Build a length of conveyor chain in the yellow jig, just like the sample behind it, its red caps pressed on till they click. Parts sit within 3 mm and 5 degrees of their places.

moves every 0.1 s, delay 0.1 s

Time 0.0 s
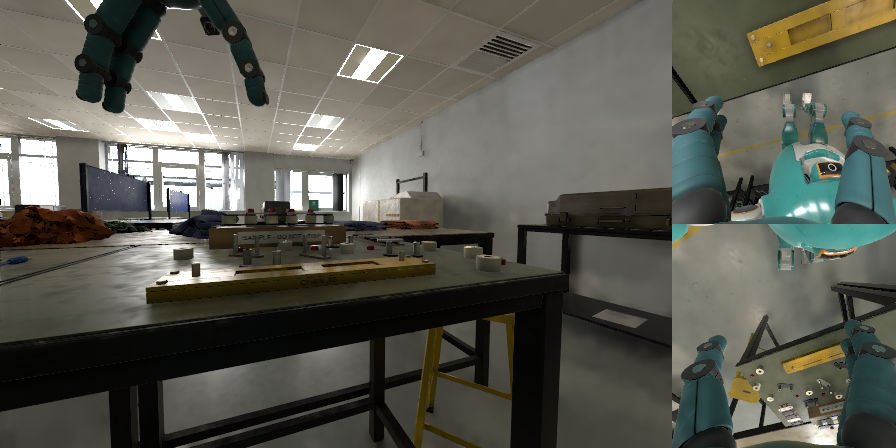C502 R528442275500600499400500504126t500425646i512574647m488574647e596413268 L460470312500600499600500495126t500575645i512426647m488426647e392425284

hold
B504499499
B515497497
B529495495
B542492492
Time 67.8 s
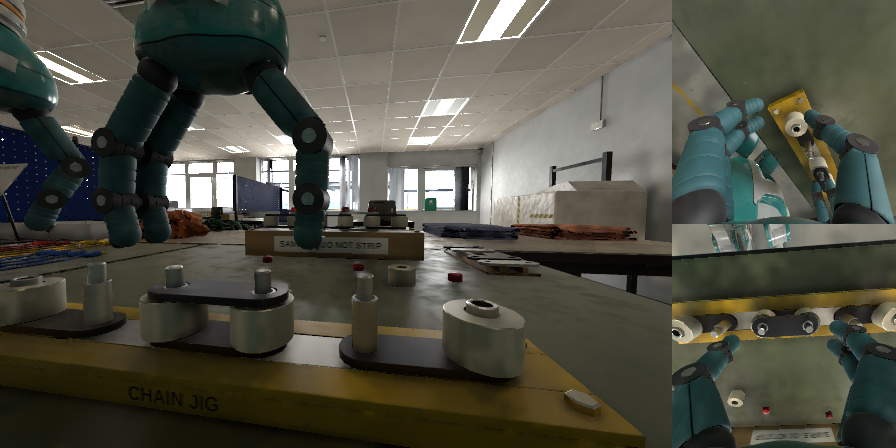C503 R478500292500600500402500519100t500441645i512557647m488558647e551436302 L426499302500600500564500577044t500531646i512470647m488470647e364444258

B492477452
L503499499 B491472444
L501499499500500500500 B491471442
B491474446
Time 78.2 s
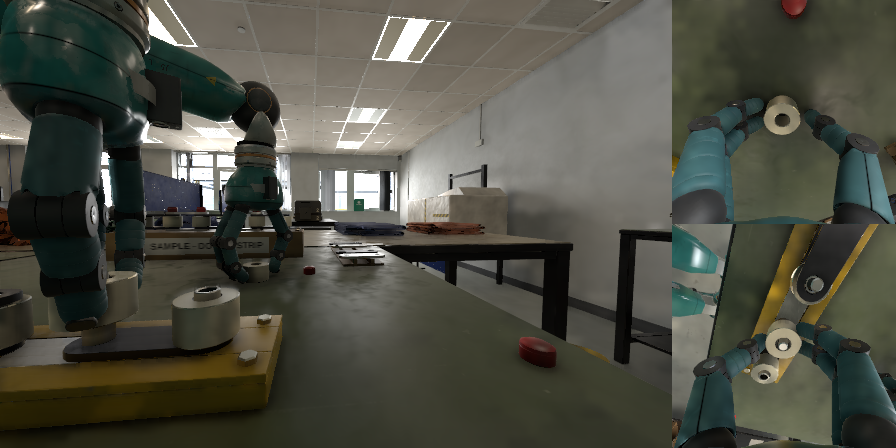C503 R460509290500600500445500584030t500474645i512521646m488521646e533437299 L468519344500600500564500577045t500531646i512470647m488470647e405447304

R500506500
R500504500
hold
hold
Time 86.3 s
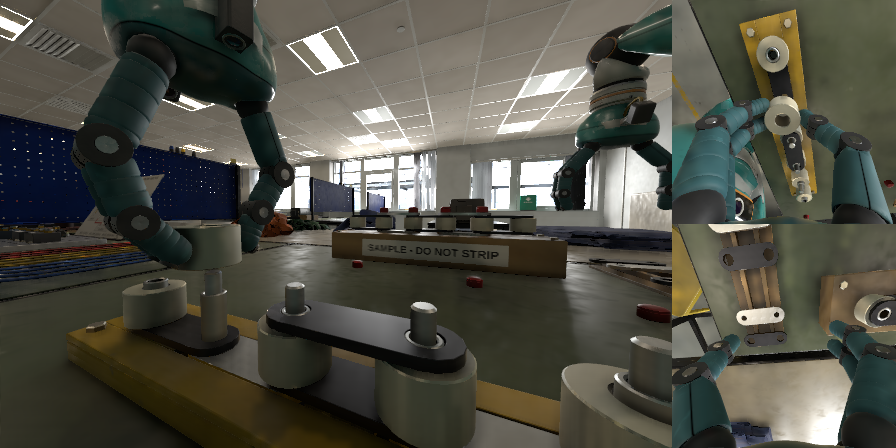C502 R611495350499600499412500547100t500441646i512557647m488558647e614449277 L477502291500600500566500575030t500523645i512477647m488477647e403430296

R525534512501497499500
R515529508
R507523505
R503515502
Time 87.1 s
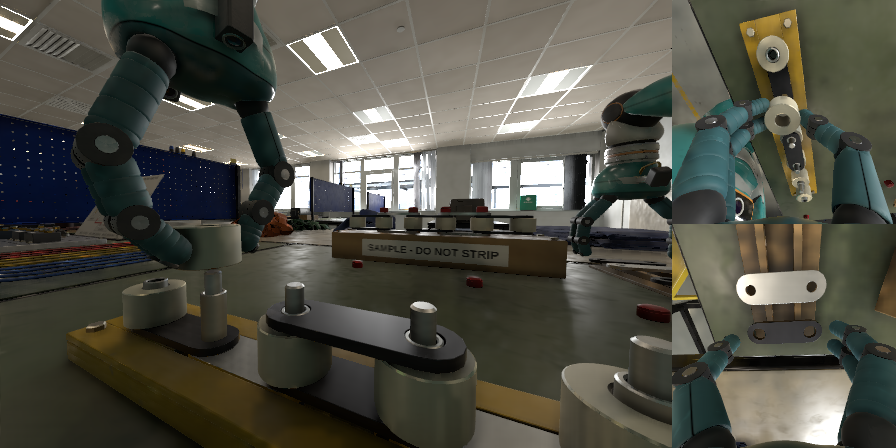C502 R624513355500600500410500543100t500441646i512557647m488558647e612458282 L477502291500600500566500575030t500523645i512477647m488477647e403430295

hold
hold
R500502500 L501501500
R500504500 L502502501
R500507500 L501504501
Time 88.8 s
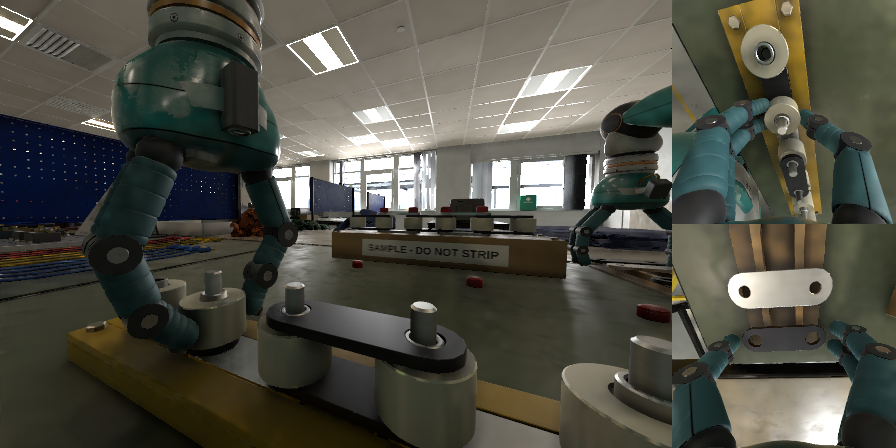C502 R624518356500600500410500543100t500441646i512557647m488558647e613460282 L477513291500600500567500575029t500523645i512477647m488477647e405436300

hold
Lt500488496
Lt500497501i500503500m500502501
Lt500516505i500488503m500485504
Lt500535504i500471504m500468505
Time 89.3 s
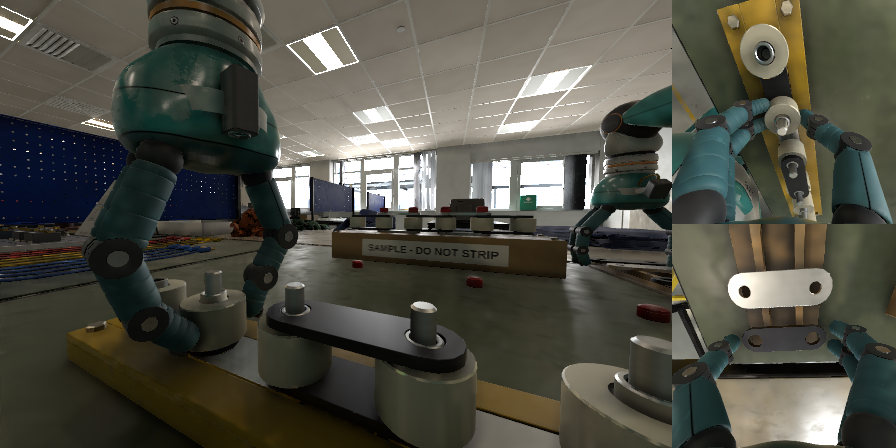C502 R624518356500600500410500543100t500441646i512557647m488558647e613460282 L477513291500600500567500575030t500524646i512477647m488477647e405436300

Lt500545500i500458502m500461502
Lt500536496i500465498m500468497
Lt500522495i500478496m500477495
Lt500507498i500487496m500485496
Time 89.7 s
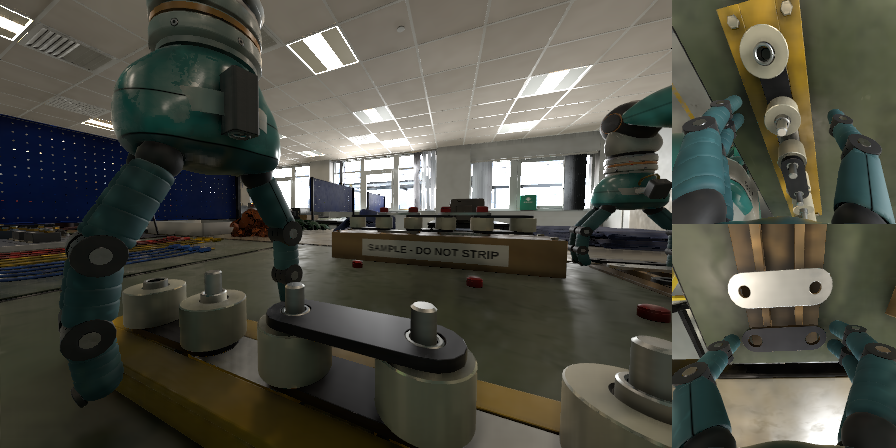C503 R624518356500600500410500543100t500441646i512557647m488558647e613460282 L477514291500600500567500575108t500565649i512439651m488441651e405436300

Lt500503499
Lt500502499
Rt500504500i500497500m500496500 L500499500t500498499i500503499m500503499
Rt500505500i500491500m500495500 L500493501t500489499i500511500m500512500
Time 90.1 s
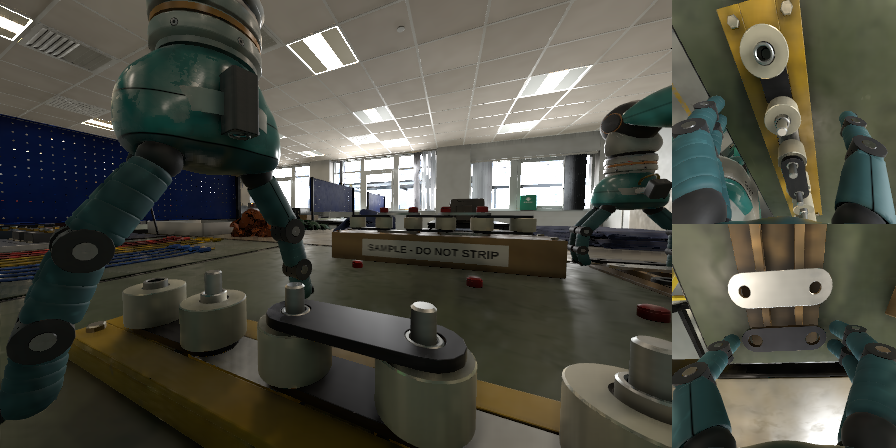C503 R624518356500600500410500543100t500441646i512557647m488558647e613460282 L477514291500600500567500575126t500573646i512427647m488426647e405436300

Rm500495500 L499485502i500512500
Rt500503500i500496500m500495500 L498481506500501500500t500489500i500511500m500511500
Ri500501500m500495500 L497481514500503500500t500493500i500511500m500511500
Rt500498500i500500499m500499500 L494484527500505500500t500494500i500511500m500511500e492498494
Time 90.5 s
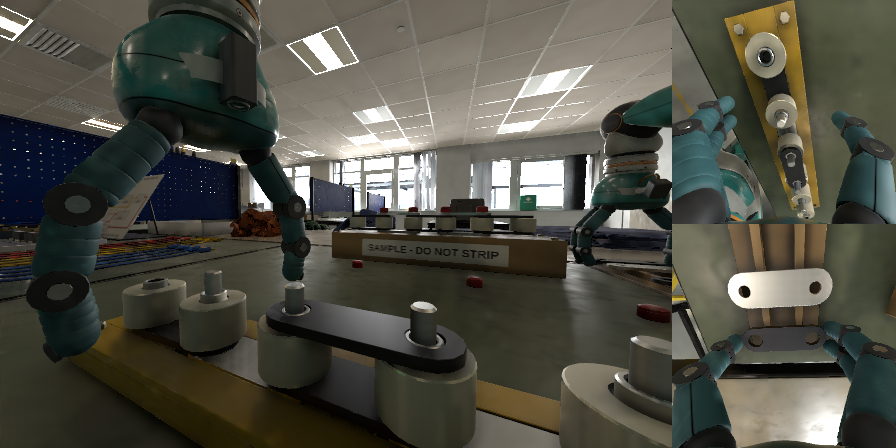C502 R624518356500600500410500543090t500445646i512551647m488553647e613460282 L477508293500600500567500574106t500562646i512440647m488438647e403434298

Rt500502500i500497500m500498500e500496500 L490487540500507500500t500495500i500511500m500511500e492503496
Rt500506500i500493500m500496500 L487489552500509500500t500494499i500511498m500511499e493507499
Rt500511500i500490500m500492500 L485492559500511500500t500493500i500511494m500511496e496509502
L485494562500511501500t500492500i500512489m500511491
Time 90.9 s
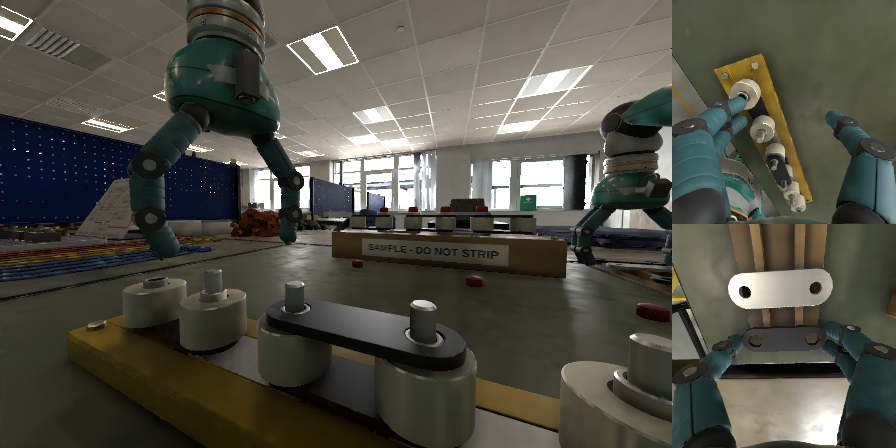C502 R624517356500600500410500543087t500446646i512550647m488550647e613459282 L474502309500600500574500567086t500555646i512453647m488451647e400435296

Rt500510500i500490500m500492500 L485495562500511501500t500491499i500513486m500513485
L487496557501510500500t500491495i500511489m500511487
R500498500 L488498550501509500500t500491492i500510494m500511492
R500490499 L491498538501507501500t500491489i500509498m500510497
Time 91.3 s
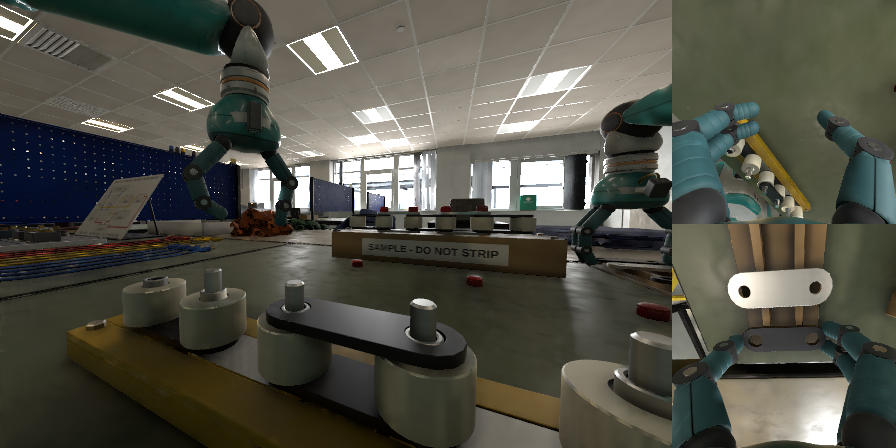C503 R624517356500600500410500543085t500447645i512549647m488548646e613459282 L468500336500600499584500554059t500545644i512469633m488468633e402440300

R500481499 L494499527501505501500t500488488i500506499m500506499
R498473499 L497499517501503500500t500490492i500505500m500505500
R493468498 L498500509501502500500t500492495i500503500m500504500
R483465493 L499500504t500494498
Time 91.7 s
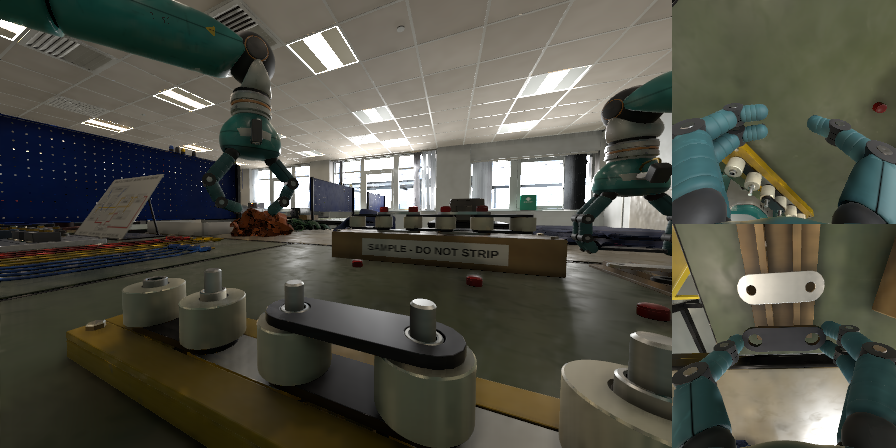C503 R624510355500600500410500543085t500447645i512549647m488548646e612456281 L465499349500600499588500547037t500531631i512477631m488476630e406442303

R473465488 Lt500495500
R461466484e506481486 Lt500496500m500500499
R451469481e505482485 Lt500495499i500502499m500501499
R444475478 Lt500497500i500501500m500501500
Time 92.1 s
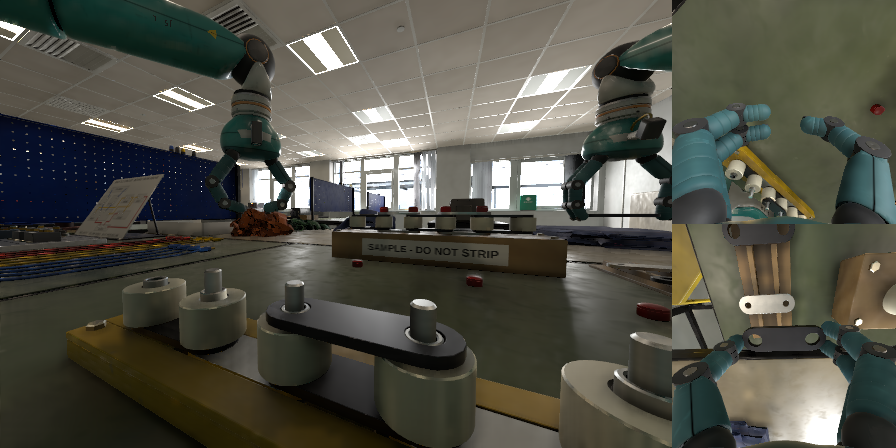C503 R612495351500600500410500543085t500447645i512549647m488548646e614449277 L465499350500600500589500546029t500525630i512479631m488479630e406443303

R441482476 Lt500500499i500501499
R440487476500500501500 Lt500498499i500503499m500503500
R439492475e497491499 Lt500499500i500499500m500500501
R439496475 Lt500499501i500499501
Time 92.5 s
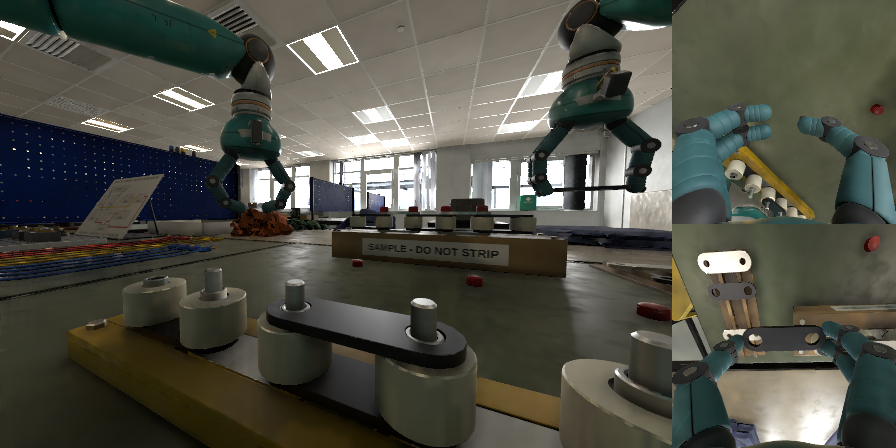C503 R587487341501600500410501543085t500447645i512549647m488548646e615445273 L465499350500600500589500546025t500522629i512480630m488480630e406443303

R438500476
R438503476 Lm500499500
R439505476e483493515
R439506475500501501500
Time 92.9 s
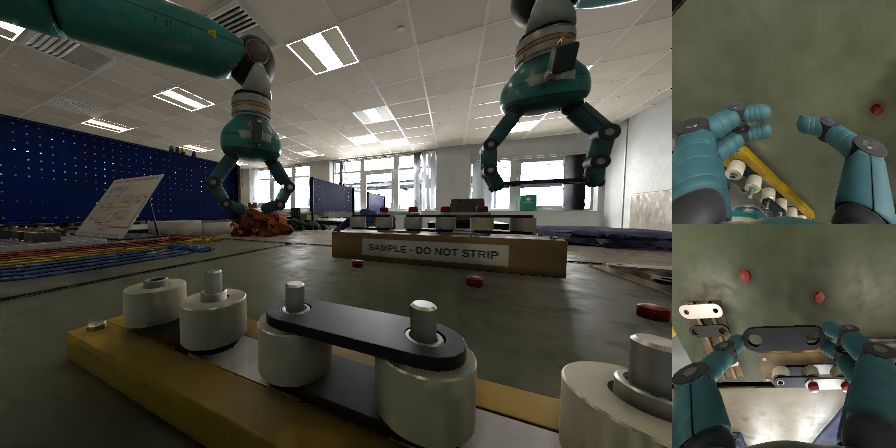C503 R561486331501600500410501543085t500447645i512549647m488548646e611442277 L465499350500600500589500546024t500521629i512480631m488480631e406443303

R439507475
R439509475
R440510476e467493522
R440510476e461492522
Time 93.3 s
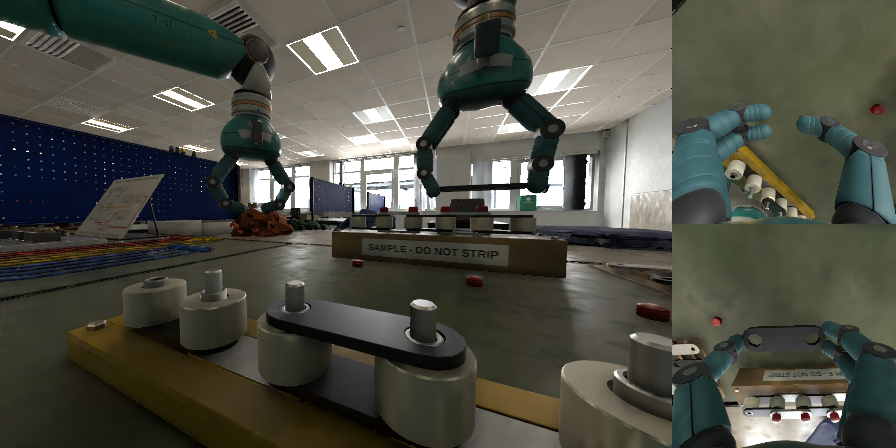C502 R534490320501600500410501544085t500447645i512549647m488548646e600439286 L465499350500600500589500546025t500521630i512480631m488480631e406443303

R440510475499500501500e458494521
R439511475e453496520
R439511476e449497518
R440510476e446497514
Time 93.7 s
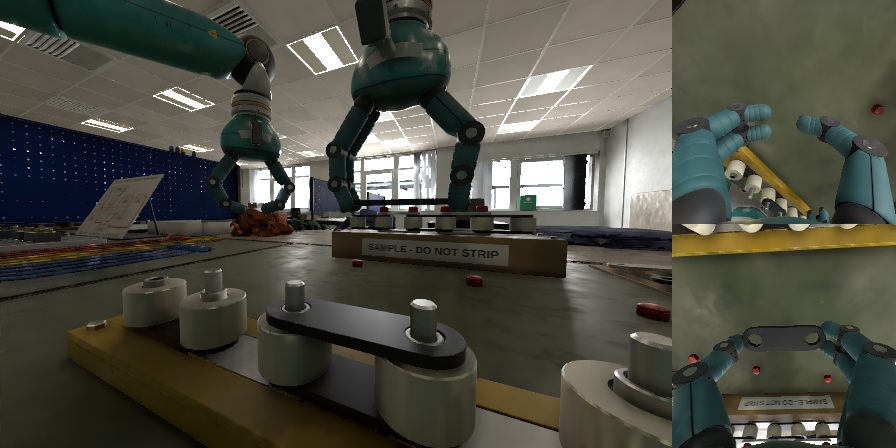C503 R508494310501600500410501544085t500447645i512549647m488548646e581436296 L465499350500600500589500546025t500521630i512480631m488480631e406443303

R441511476500500501500e445499510
R446511477e448501506
R454509480e455501502
R465508485e465502500
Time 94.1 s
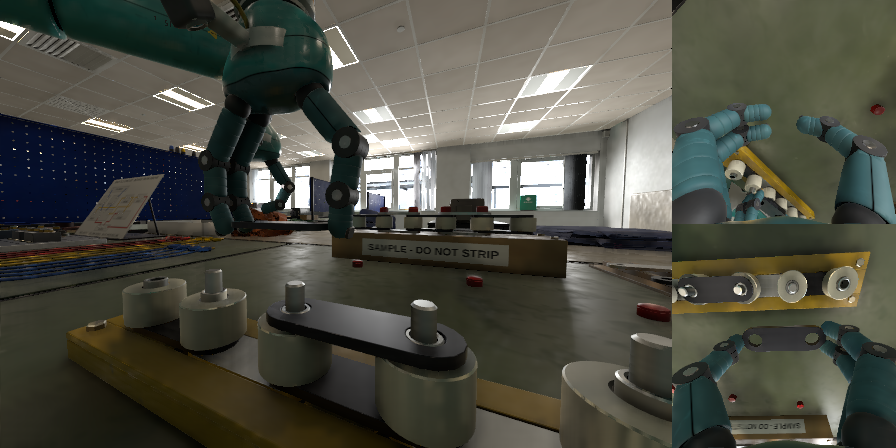C503 R482499300501600500410501544085t500447645i512549647m488548646e557436301 L465499350500600500589500546025t500521630i512480631m488480631e406443303

R474508490e475502499
R484507494
R491505497
hold
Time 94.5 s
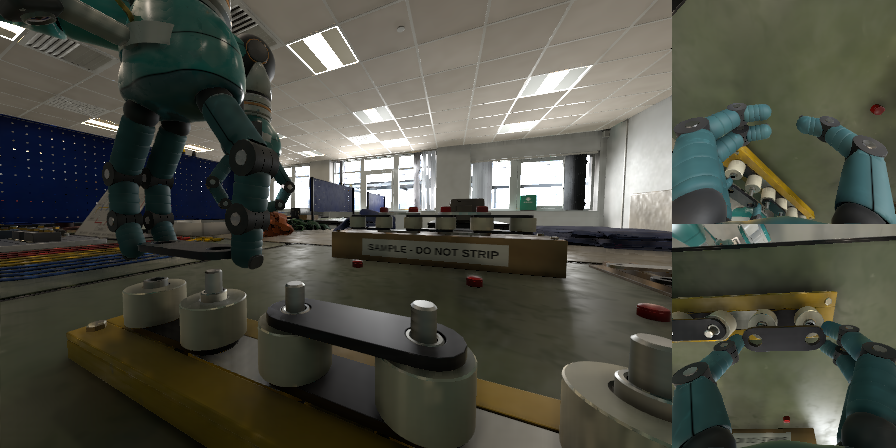C502 R470503295501600500410501544085t500447645i512549647m488548646e544437301 L465499350500600500589500546025t500521630i512480631m488480631e406443303

hold
R500500500500500501500
hold
hold
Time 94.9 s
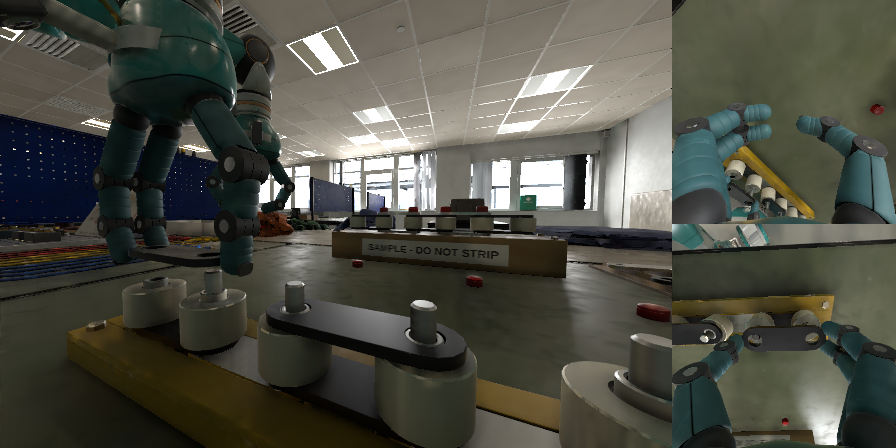C502 R469503295500600500410500544085t500447645i512549647m488548646e543437301 L465499350500600500589500546025t500521630i512480631m488480631e406443303

hold
R501500500500499500500
R501501500500498500500
R500502500500498500500
R500504500
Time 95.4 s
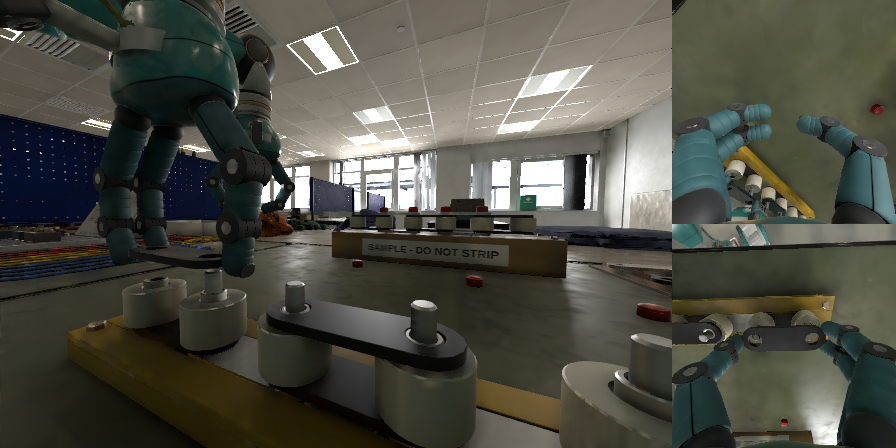C502 R469504295500600500410500543085t500447645i512549647m488548646e544437301 L465499350500600500589500546025t500521630i512480631m488480631e406443303

R500505500
R500505500
R500504500
R500504500
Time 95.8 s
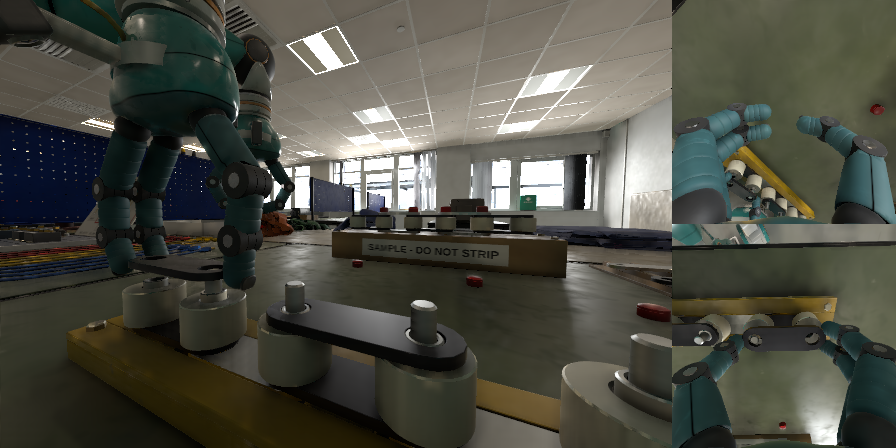C503 R469506295500600500409500542085t500447645i512549647m488548646e544438302 L465499350500600500589500546025t500521630i512480631m488480631e406443303

R500504500
R500505500
R500505500
R500505500
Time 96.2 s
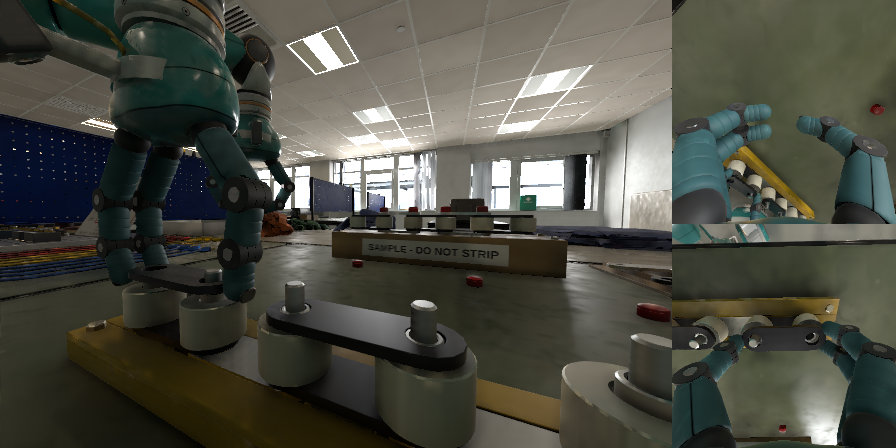C503 R469508295500600500409500542085t500447645i512549647m488548646e543439302 L465499350500600500589500546025t500521630i512480631m488480631e406443303

hold
R500503500
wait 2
Rt500505500i500496500m500497500
R500502500t500500501i500500501m500500501
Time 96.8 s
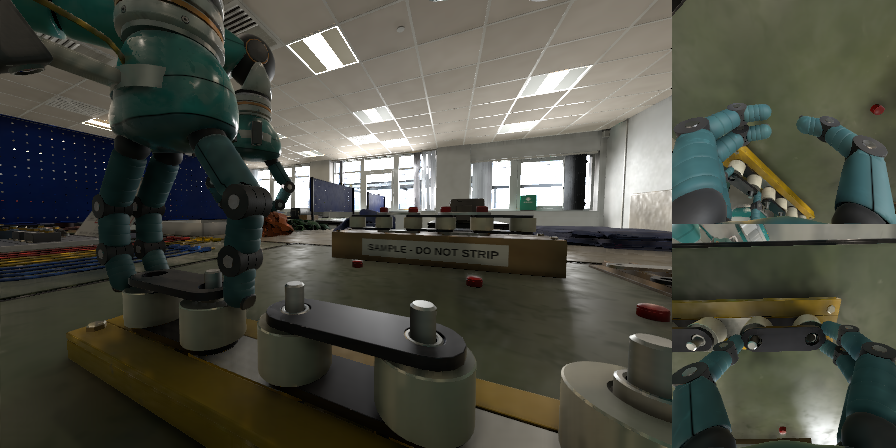C502 R469508295500600500409500542085t500447645i512548647m488548646e543440302 L465499350500600500589500546025t500521630i512480631m488480631e406443303

Rt500499500i500502500m500502500
R501501500t500497500i500503500m500503500
R501501500t500497500i500504500m500504500
R500500500t500494500i500508500m500509500
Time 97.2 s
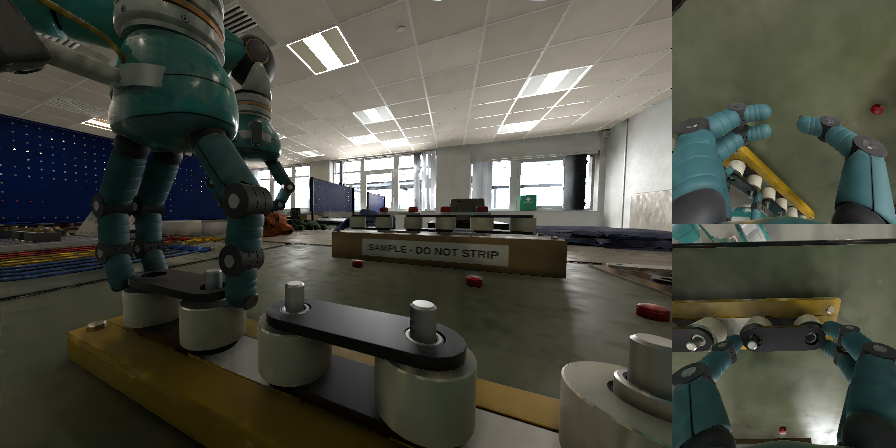C502 R469508295500600500409500542089t500444645i512550647m488550647e543440302 L465499350500600500589500546025t500521630i512480631m488480631e406443303

R500496500i500508500m500509500
R502492501t500499500i500505500m500505500
R507489503i500501500
R514486505m500499500
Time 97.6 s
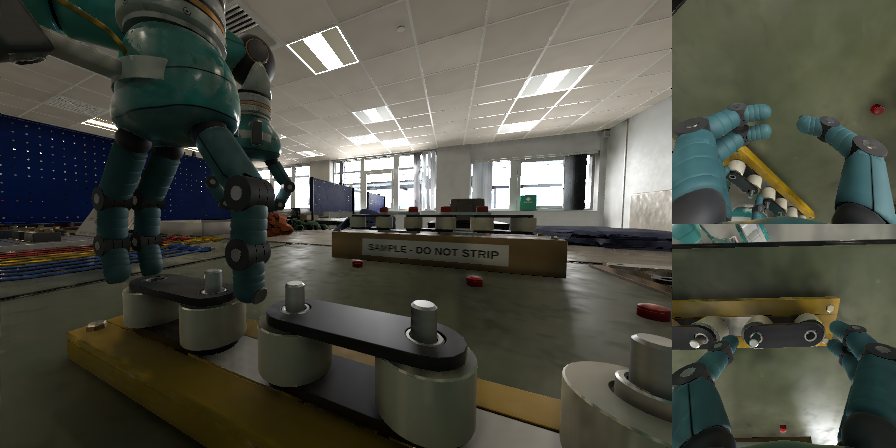C502 R470507295500600500409500542102t500439645i512558647m488558647e544439302 L465499350500600500589500546025t500521630i512480631m488480631e406443303

R525485509
R538485513e537493498
R550486517e550493495
R558487520e557497492
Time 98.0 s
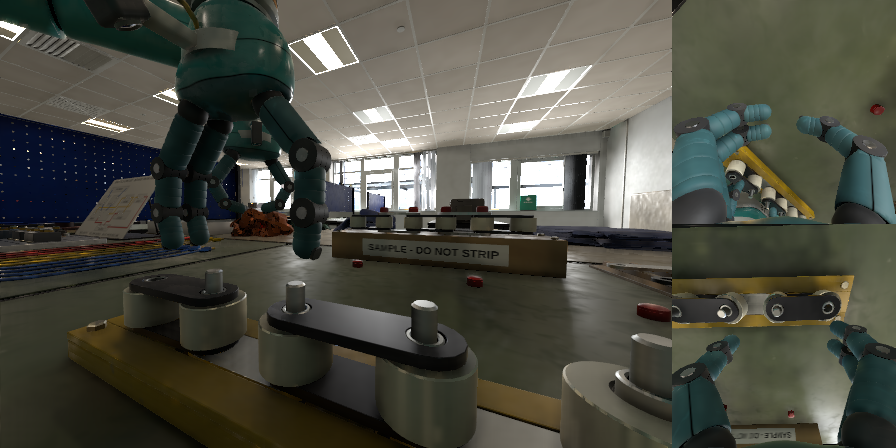C502 R480501299500600500409500542100t500441645i512558647m488558647e556437302 L465499350500600500589500546025t500521630i512480631m488480631e406443303

R561488521500500499500e558501489
R561488521e556503485
R560489521e553504481
R561490521e550504477
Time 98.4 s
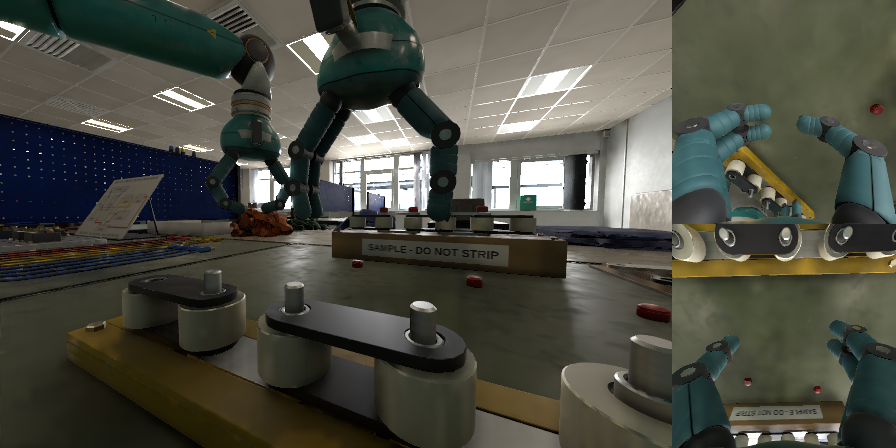C503 R506495307499600500409499542100t500441645i512558647m488558647e581436296 L465499350500600500589500546025t500521630i512480631m488480631e406443303

R561491521e546505475
R561492521e541506474
R560493521
R561494521
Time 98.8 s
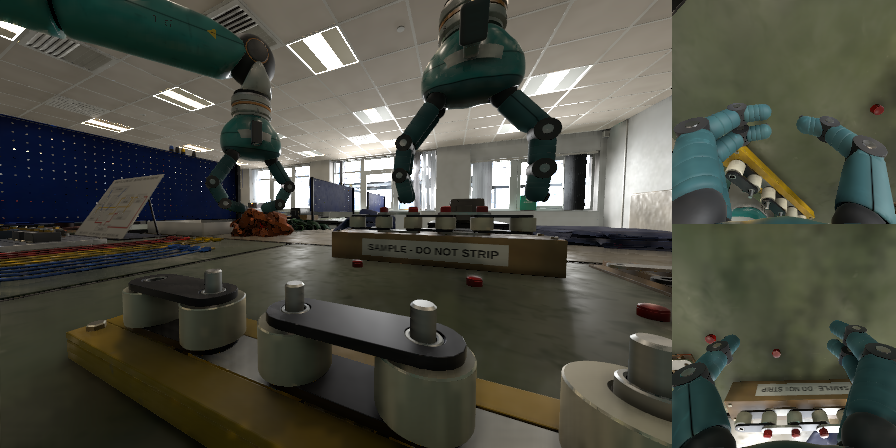C502 R533491316499600500409499542100t500441645i512558647m488558647e601439285 L465499350500600500589500546025t500521630i512480631m488480631e406443303

R561496521
R561498521
R561501522e518505480
R561504521500501498500e515504482
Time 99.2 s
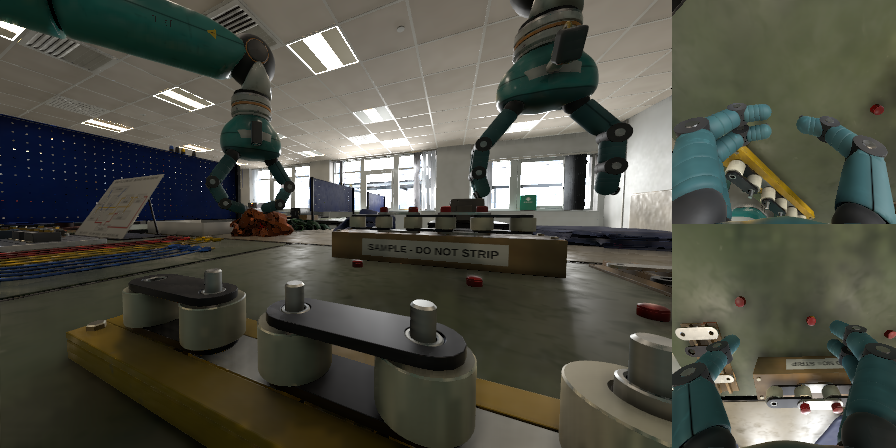C502 R560489325499600500409499542100t500441645i512558647m488558647e614443274 L465499350500600500589500546025t500521630i512480631m488480631e406443303

R560508521e512506486
R560513521
R561519521
R560524521
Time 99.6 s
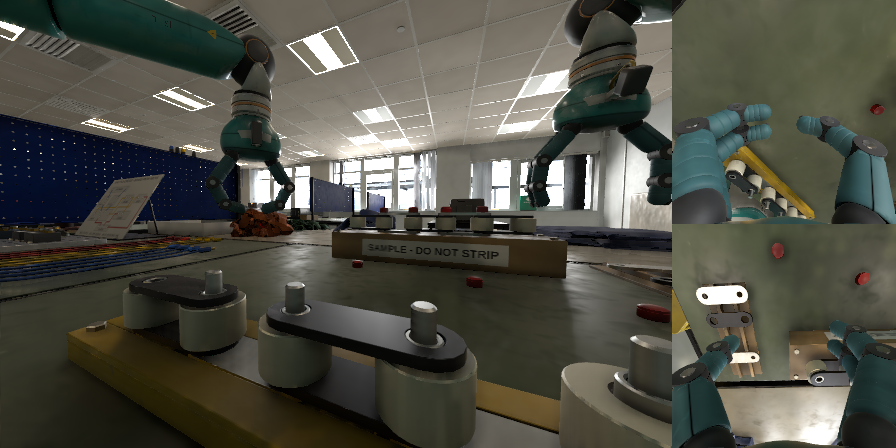C502 R586493333500600499410500543100t500441645i512558647m488558647e619446267 L465499350500600500589500546025t500521630i512480631m488480631e406443303

R554531519
R547536516
R536533512
R526525509e499506504
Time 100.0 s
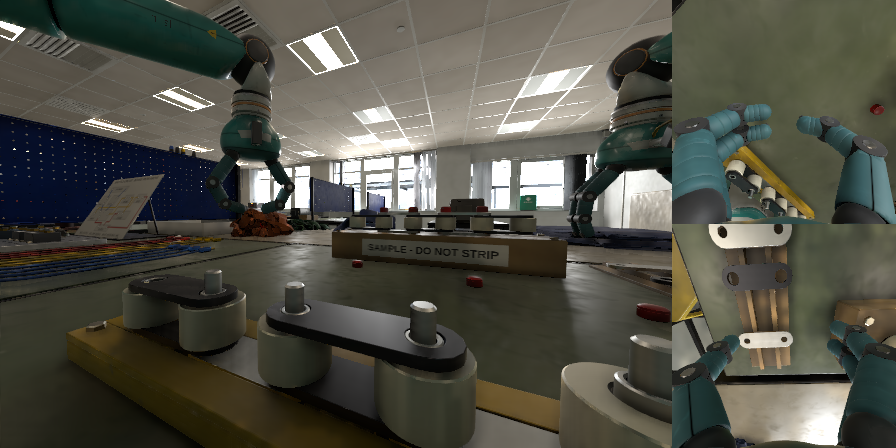C502 R610505341499600500410500543100t500441645i512558647m488558647e621452267 L465499350500600500589500546025t500521630i512480631m488480631e406443303

R515515506
R508508504
hold
hold
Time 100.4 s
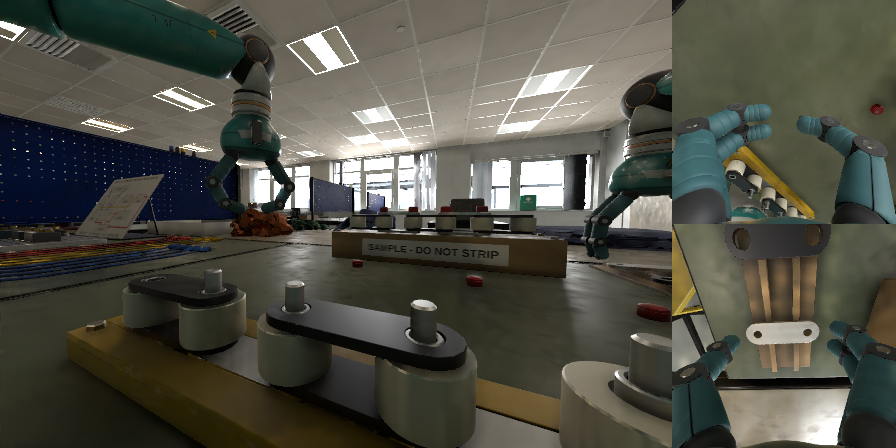C503 R619513344500600500410500543100t500441645i512558647m488558647e621454269 L465499350500600500589500546025t500521630i512480631m488480631e406443303

hold
R500500500
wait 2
R500502499
R500505499
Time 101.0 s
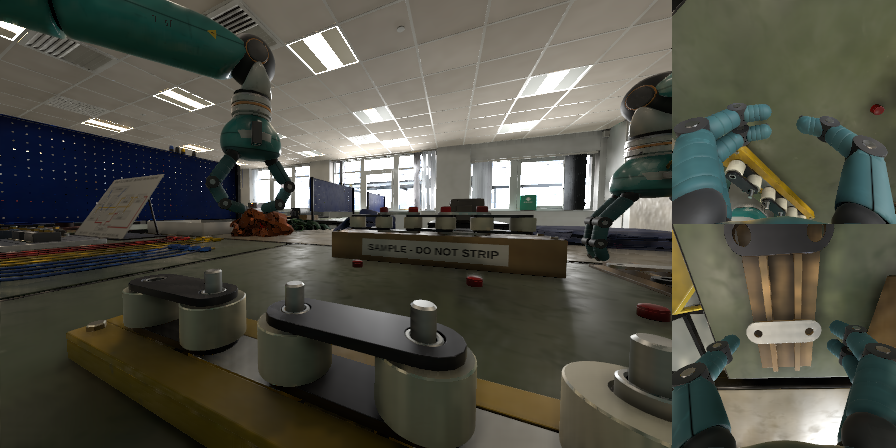C503 R619513344500600500410500543100t500441645i512558647m488558647e621454269 L465499350500600500589500546025t500521630i512480631m488480631e406443303

R500508499
R500509500
R500507500
R500505500
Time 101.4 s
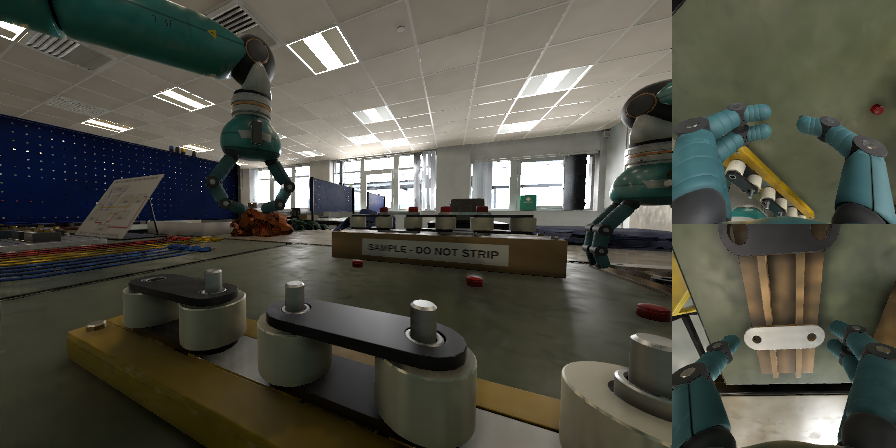C502 R619517344500600500410500543100t500441645i512558647m488558647e621455269 L465499350500600500589500546025t500521630i512480631m488480631e406443303

R500503500
hold
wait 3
Rt500508501i500493500m500495500
Rt500510501i500490500
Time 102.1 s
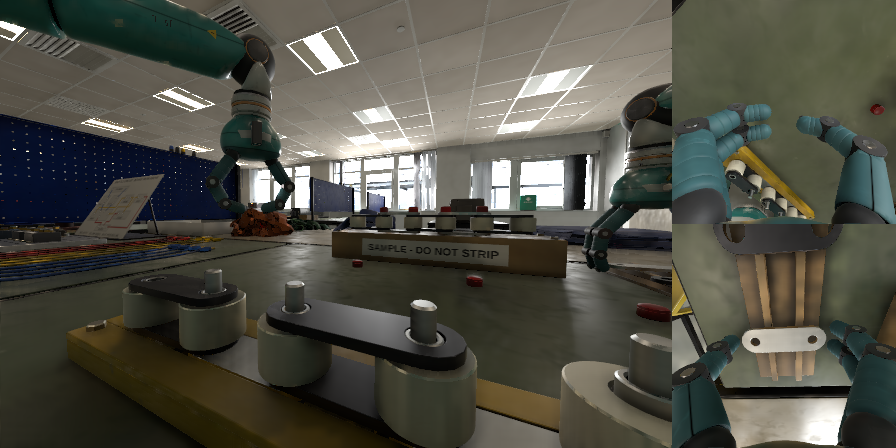C502 R619518344500600500410500543100t500441645i512558647m488558647e621455269 L465499350500600500589500546025t500521630i512480631m488480631e406443303

Rt500506500i500496500m500495500
Rt500496500i500496500m500495500
Ri500501500m500495500
Rt500498500i500499500m500499500
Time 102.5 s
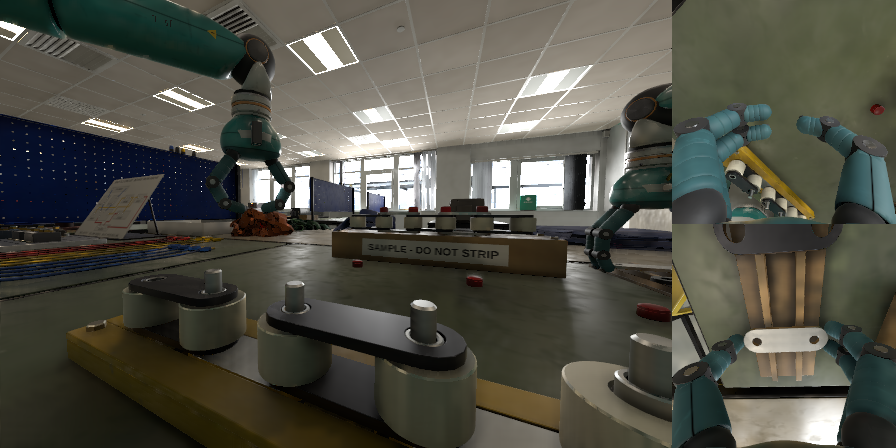C502 R619518344500600500410500543090t500445646i512551647m488552647e621455269 L465499350500600500589500546025t500521630i512480631m488480631e406443303

Rt500506500i500496500m500496500
Rt500512500i500492500m500493500
Rt500511500i500492500m500492500
Rt500510500i500492500m500492500
R500496500i500491500m500492500
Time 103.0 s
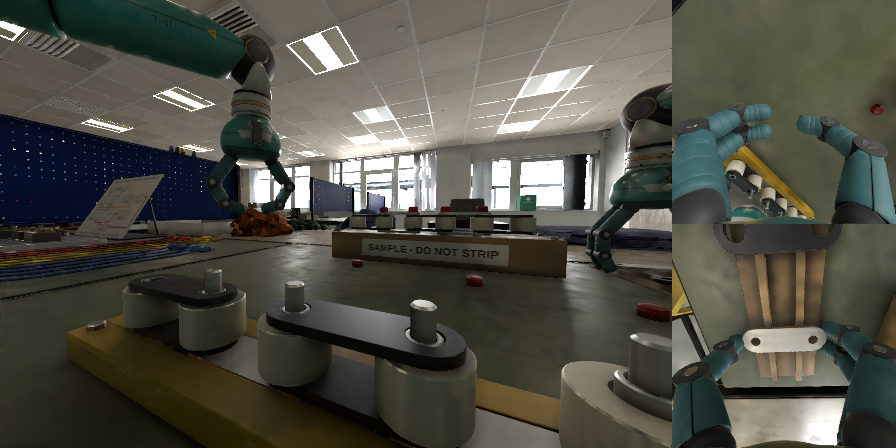C503 R619518344500600500410500543086t500447646i512549647m488549646e621455269 L465499350500600500589500546025t500521630i512480631m488480631e406443303

R500488500
R496480498
R490475496
R480473492
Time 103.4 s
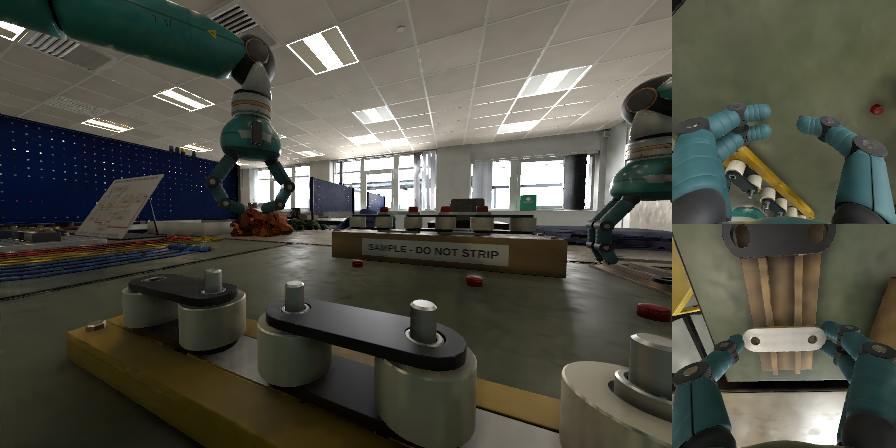C503 R618513343500600500410500543085t500447646i512549647m488549646e621454268 L465499350500600500589500546025t500521630i512480631m488480631e406443303

R468473486
R456474481
R446477477e500488494
R441482475e498488497
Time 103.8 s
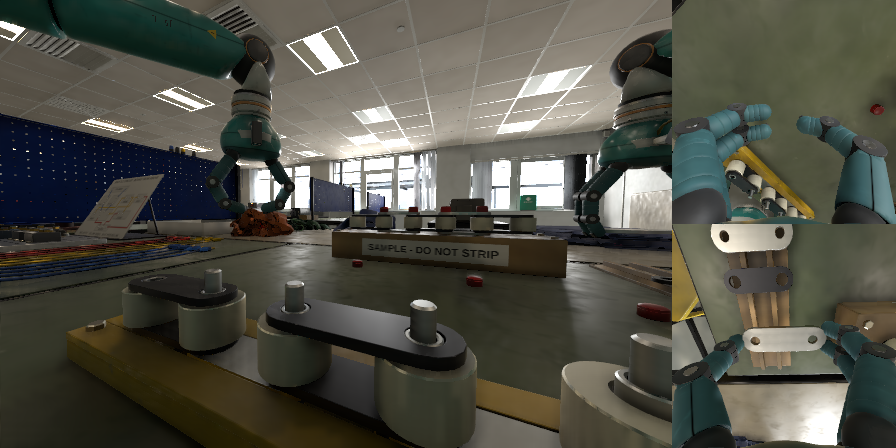C503 R605502338500600500410500543085t500447646i512549647m488549646e622450265 L465499350500600500589500546025t500521630i512480631m488480631e406443303

R439487474499501501500e496491502
R439491474e493492507
R438493474
R438496474500500501500
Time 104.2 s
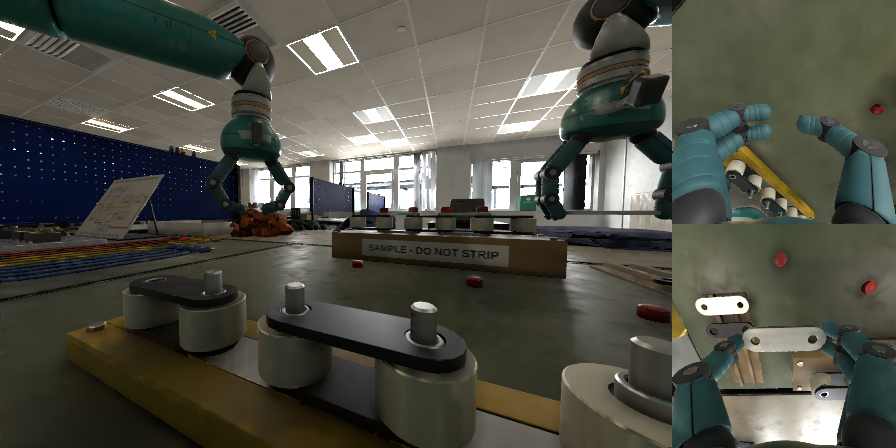C502 R579496327501600500410501544085t500447646i512549647m488549646e620446265 L465499350500600500589500546025t500521630i512480631m488480631e406443303

R439498474
R439500474
R438501474499501501500e474491527
R438502474e469488528
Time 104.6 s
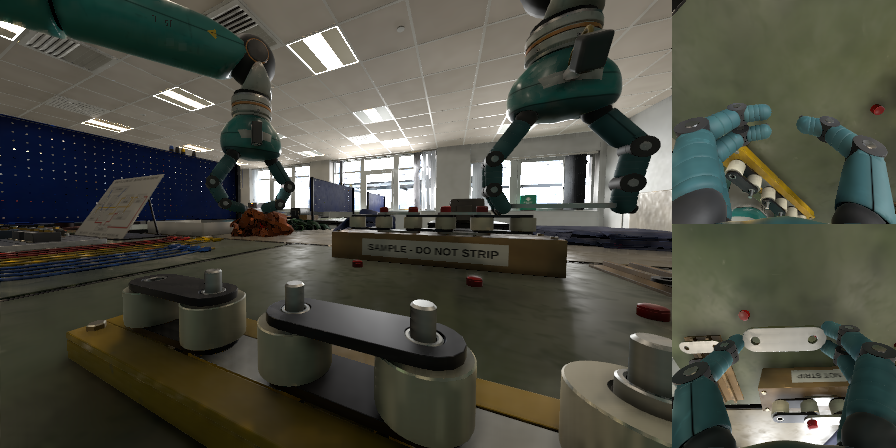C502 R552494316501600500410501544085t500447646i512549647m488549646e614443274 L465499350500600500589500546025t500521630i512480631m488480631e406443303

R439503474e464489529
R440504474500500501500e459491529
R439505474e453491528 Le500497499
R439505474e448491526
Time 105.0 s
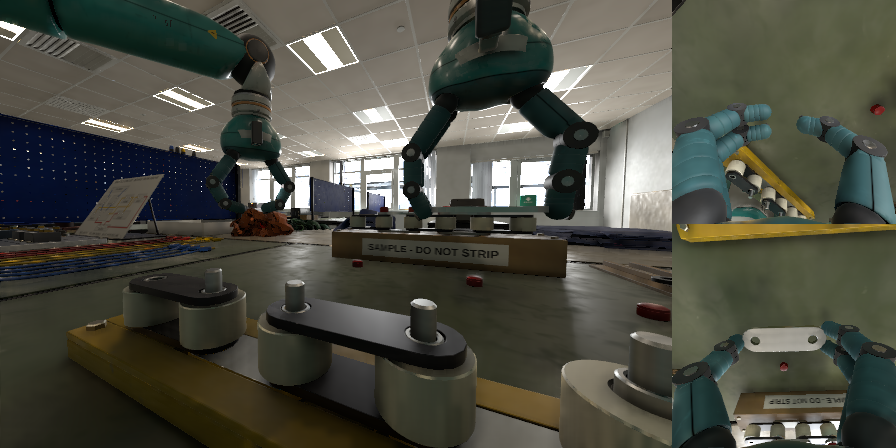C502 R526496305501600500411501545085t500447646i512549647m488549646e598438287 L465499350500600500589500546025t500521630i512480631m488480631e406443303

R440506474e444493523
R443506475499501501500e444494518
R448507478e448495512
R458508482e457497507
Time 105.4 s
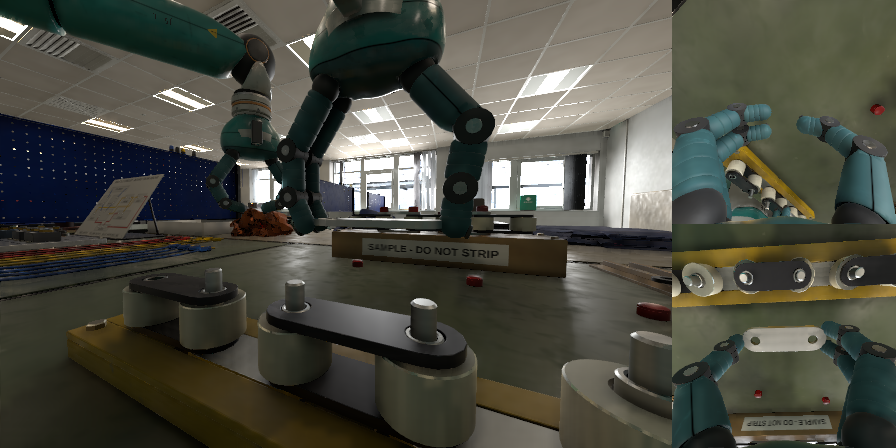C503 R500498294501600500411501545085t500447646i512549647m488549646e574435298 L465499350500600500589500546025t500521630i512480631m488480631e406442303

R469509487
R480507492
R488507495
R494505497500500501500
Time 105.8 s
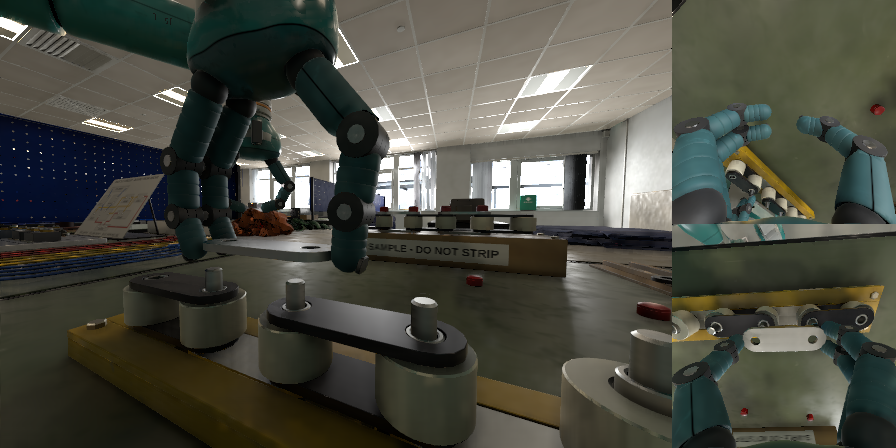C502 R485502289501600500411501546085t500447646i512549647m488549646e558434300 L465499350500600500589500546025t500521630i512480631m488480631e406442303

hold
hold
hold
hold
hold
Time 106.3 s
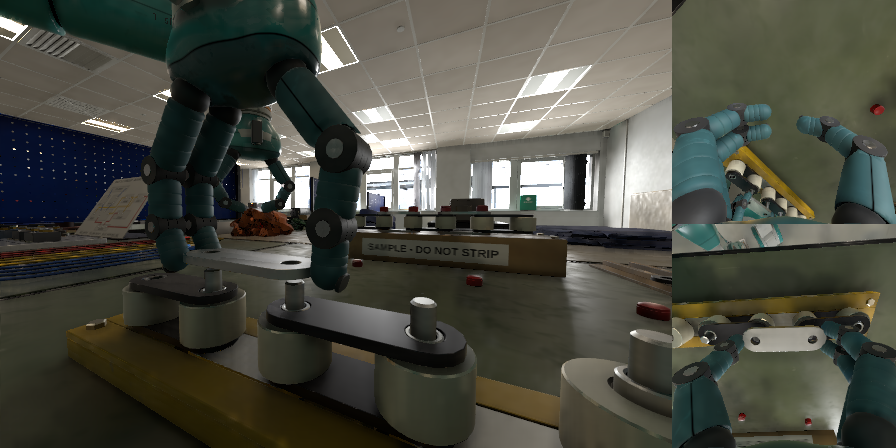C503 R483503288500600500411500546085t500447646i512549647m488549646e556435301 L465499350500600500589500546025t500521630i512480631m488480631e406442303

R501500500500499500500
R501501500500498500500
R501502501
R501503501
R500504500
